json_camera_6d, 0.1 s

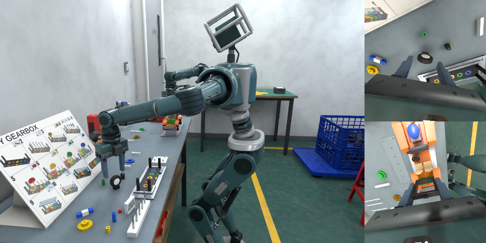R -71 -81 1529, 1 96 28, 99 2 -12, 51. L -258 188 894, 0 96 28, 65 -21 73, 61. Base. Camera 1298, -1 -96 -27
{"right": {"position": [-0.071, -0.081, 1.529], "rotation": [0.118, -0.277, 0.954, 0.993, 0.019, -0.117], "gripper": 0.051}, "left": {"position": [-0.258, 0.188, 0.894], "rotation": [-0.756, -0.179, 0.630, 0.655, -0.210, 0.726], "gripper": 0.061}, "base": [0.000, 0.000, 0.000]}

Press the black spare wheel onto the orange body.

{"right": {"position": [-0.069, -0.064, 1.535], "rotation": [0.118, -0.277, 0.954, 0.993, 0.019, -0.117], "gripper": 0.041}, "left": {"position": [-0.255, 0.205, 0.897], "rotation": [-0.772, -0.176, 0.611, 0.636, -0.214, 0.742], "gripper": 0.061}, "base": [0.000, 0.000, 0.000]}
